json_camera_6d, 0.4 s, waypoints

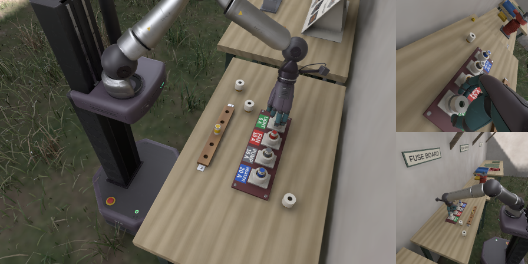R 292 -60 1028, 6 43 90, -27 88 -40, 43, tips 16 18 124, 24 76 125, 6 76 126, -10 41 64, -21 39 58. Base. Camera 848, 0 -61 -79
{"arm": {"position": [0.292, -0.060, 1.028], "rotation": [0.962, 0.218, -0.165, -0.267, 0.876, -0.402], "gripper": 0.043, "thumb": [0.016, 0.018, 0.124], "index": [0.024, 0.076, 0.125], "middle": [0.006, 0.076, 0.126], "ring": [-0.010, 0.041, 0.064], "little": [-0.021, 0.039, 0.058]}, "base": [0.000, 0.000, 0.000]}

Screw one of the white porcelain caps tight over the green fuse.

{"arm": {"position": [0.292, -0.060, 1.029], "rotation": [0.634, -0.611, 0.474, 0.756, 0.619, -0.213], "gripper": 0.044, "thumb": [0.015, 0.017, 0.124], "index": [0.024, 0.076, 0.125], "middle": [0.006, 0.075, 0.126], "ring": [-0.010, 0.040, 0.066], "little": [-0.021, 0.039, 0.060]}, "base": [0.000, 0.000, 0.000]}
